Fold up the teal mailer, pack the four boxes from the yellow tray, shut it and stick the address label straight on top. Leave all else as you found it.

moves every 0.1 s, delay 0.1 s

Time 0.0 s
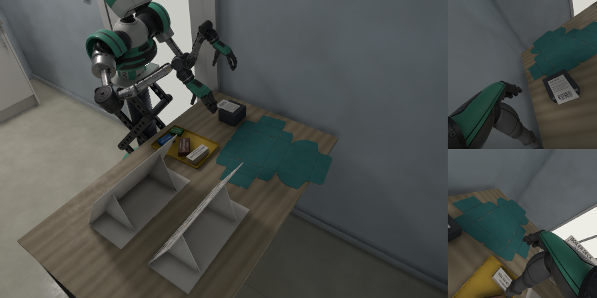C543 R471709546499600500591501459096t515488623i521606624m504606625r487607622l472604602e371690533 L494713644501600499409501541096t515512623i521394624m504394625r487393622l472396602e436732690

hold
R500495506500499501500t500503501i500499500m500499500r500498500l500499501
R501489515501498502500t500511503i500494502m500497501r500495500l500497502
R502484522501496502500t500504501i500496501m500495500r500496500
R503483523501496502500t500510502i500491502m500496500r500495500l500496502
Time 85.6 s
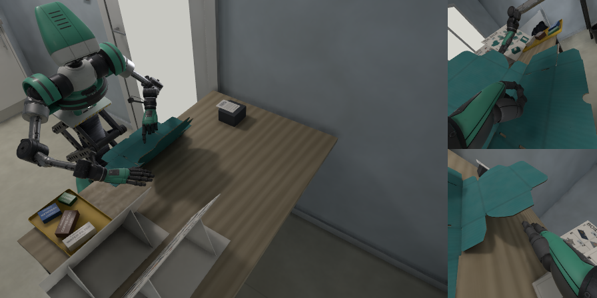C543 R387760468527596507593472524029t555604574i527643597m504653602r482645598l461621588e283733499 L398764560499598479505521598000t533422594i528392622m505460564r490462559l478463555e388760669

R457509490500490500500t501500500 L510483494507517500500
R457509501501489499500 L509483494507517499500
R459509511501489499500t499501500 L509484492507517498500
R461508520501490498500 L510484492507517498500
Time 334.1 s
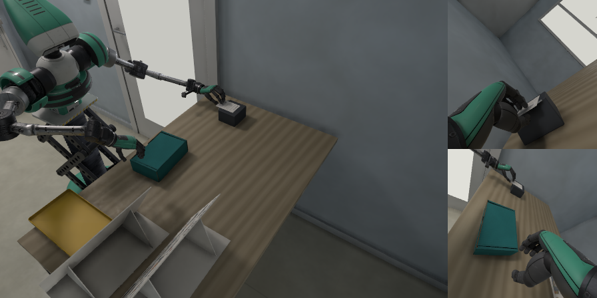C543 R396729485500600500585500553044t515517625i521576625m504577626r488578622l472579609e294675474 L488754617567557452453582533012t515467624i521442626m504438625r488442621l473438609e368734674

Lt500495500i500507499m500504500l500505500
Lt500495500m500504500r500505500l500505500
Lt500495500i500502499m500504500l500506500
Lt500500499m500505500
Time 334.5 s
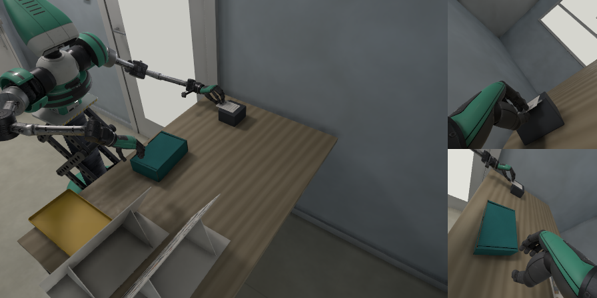C543 R396729485500600500585500553044t515517625i521576625m504577626r488578622l472579609e294675474 L488754617567557452453582533004t515464625i521446626m504444625r488448622l473446610e368734674

Lt500501499m500505500
Li500501500m500505500
Lt500494499i500502500m500499500l500502500
Lt500489498i500504499m500500499
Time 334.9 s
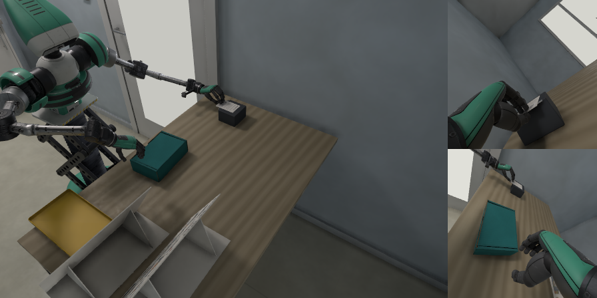C543 R396729485500600500585500553044t515517625i521576625m504577626r488578622l472579609e294675474 L488754617567557452453582533004t515466624i521447626m504447626r488449622l473448609e368734674

L500500500i500504498
Lt501490497i499506497m500504498r500501499
Lt501490497i499508497r500502499l500501500
Lt501489496
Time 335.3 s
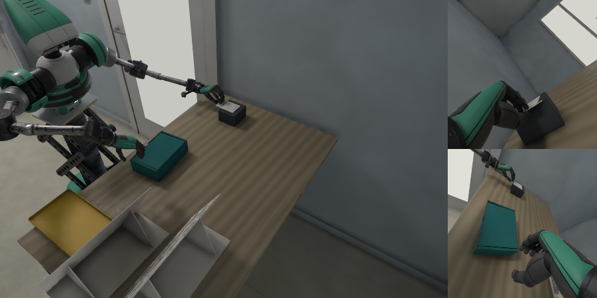C543 R396729485500600500585500553044t515517625i521576625m504577626r488578622l472579609e294675474 L488754617567557452453582533000t515461624i521447625m504446625r488448621l473450610e367734674

Lt501489496i499508497m500505498
L501499499t501488496i499509497
L502495499t501488496r500503499
L503491498
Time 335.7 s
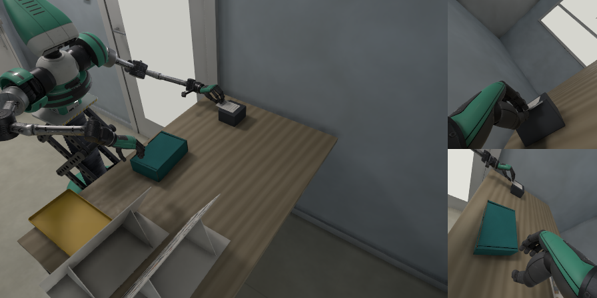C543 R396729486500600500585500553044t515517625i521576625m504577626r488578622l472579609e294675474 L488752616567557452453582533000t515460624i520448625m504447625r487449621l473450609e368733674

L503488498
L502486499
L500483500
L498479502
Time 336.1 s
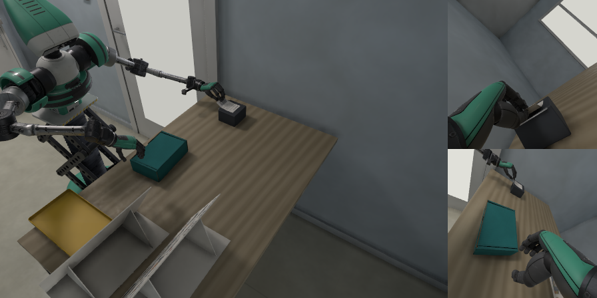C543 R396729485500600500585500553044t515517625i521576625m504577626r488578622l472579609e294675473 L489747616567557452453582533000t515459624i520449625m504448625r487451621l473450609e369730677

L495475504
L492472506
L489470507
L488469508
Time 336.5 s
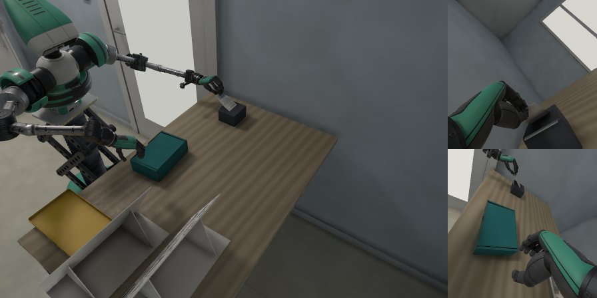C543 R396729485500600500585500553044t515517625i521576625m504577626r488578622l472579609e294675474 L486736618567557452453582533000t515459624i520448625m504448625r487451620l473450609e368724685

L488468508
L491474506i500509496
L495486503
hold
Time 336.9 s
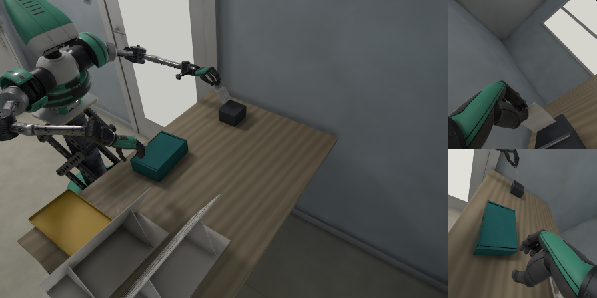C543 R396729486500600500585500553044t515517625i521576625m504577626r488578622l472579609e294675474 L483726621567557452453582533000t515459624i521449625m504447625r487451620l473450609e366718692

hold
hold
hold
R501500502499499501500 L488499484
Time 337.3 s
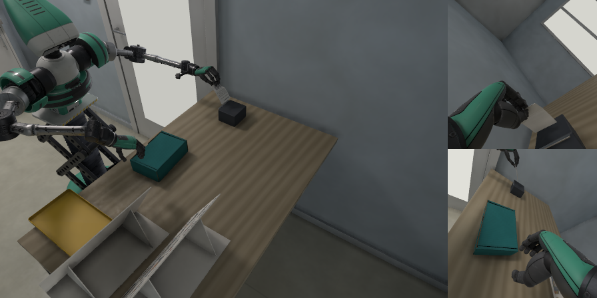C543 R396729486500600500585500553044t515517625i521576625m504577626r488578622l472579609e294675474 L482726620567557452453582533000t515459624i521449625m504447625r487451620l473450609e366718692

R503501503499497502500r500499500 L476499468
R504502503498496502500 L470500459500499500500
R504502503498496502500 L470500460
R504501503499497502500 L470500460500499500500
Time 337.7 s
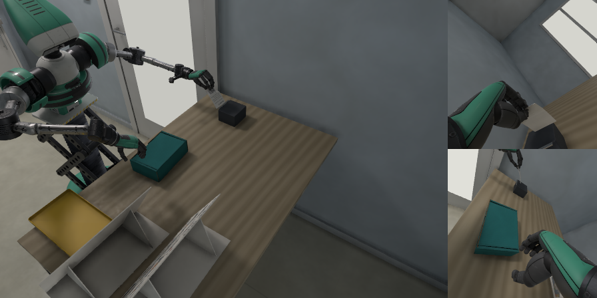C543 R398730487497600498582504557044t515517625i521576625m504577626r488577622l472579609e297675475 L470727605567557453453582532000t515459624i521449625m504447625r487451620l473450609e363722691

R504501503499497502500m500499500l500499500 L470499460500499500500e499512493
R505502503498496501500 L470499460e501512490
R504502503498496502500 L470500460500499500500e501514487
R504501503499496502500 L471499460
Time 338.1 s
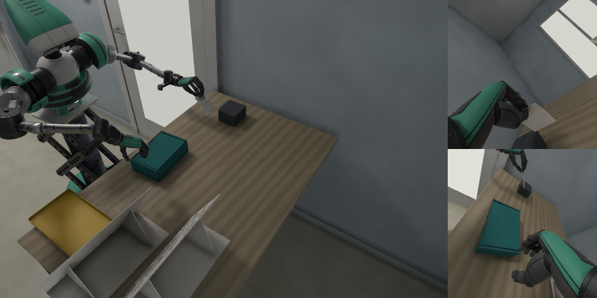C543 R399730488494600496579507561044t515517625i521576625m504576626r488577622l472578609e301675476 L459726590568557454452582532000t515459624i521449625m504447625r487451620l473450609e363728687

R504501503499497502500i500499500 L471499460500499500500
R504502504498497502500 L470500460
R504502503498497502500 L470500460
R504502503498496501500 L470500460500499500500e501518473
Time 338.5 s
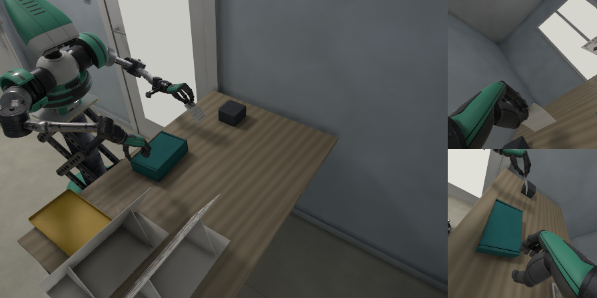C543 R401731489492599493576511564043t515517625i521575625m504576626r488577622l472578609e305675478 L445726572568557455452582531000t515459624i521449625m504447625r487451620l473450609e362736678

R504502503498496501500t500501500m500499500r500499500 L470499459e501518470
R504502504498496502500 L470499459e500518468
R504502503498497502500 L470500460500499500500e498518466
R504501503499497502500 L471499461
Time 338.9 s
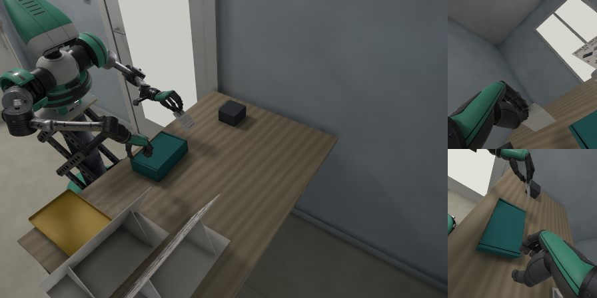C543 R403732490490599490572514568042t515518625i521575625m504575626r488576622l472578609e309675480 L433726556569557456451582530000t515459624i521449625m504447625r487451620l473450609e362743665

R503501503498496502500l500499500 L470499460
R503502503498496501500 L470500460500499500500
R504502503498496501500 L470500460e493511461
R504502503498497502500 L471500460e494508462
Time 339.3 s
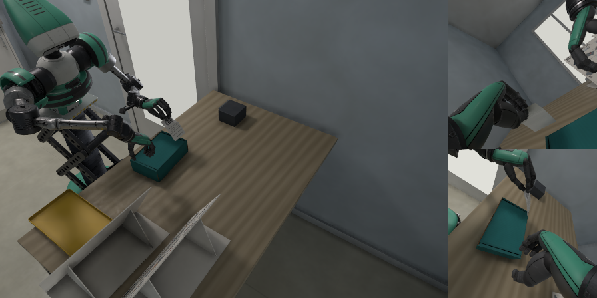C543 R404733491488599488568517571042t515518625i521575625m504575626r488576622l472578609e312675482 L422726542570557457451582530000t515459624i521449625m504447625r487451620l473450609e359749649

R504502504498497502500t500501500i500499500m500499500r500499500 L471499460e492506461
R504502503498497502500 L470499460500499500500e497501463
R504501503499496501500 L472499463e503496467
L482499476e504496480
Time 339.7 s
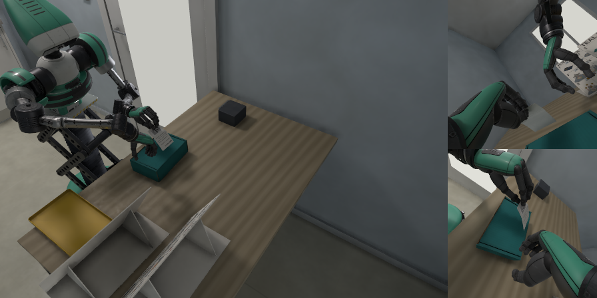C543 R406734492487598485564520574041t515519625i521574625m504574626r488575622l472578609e316676485 L409726524570557458451582529000t515459624i521449625m504447625r487451620l473450609e358750634

Le502498492
R500499501499500500500
hold
L500500501
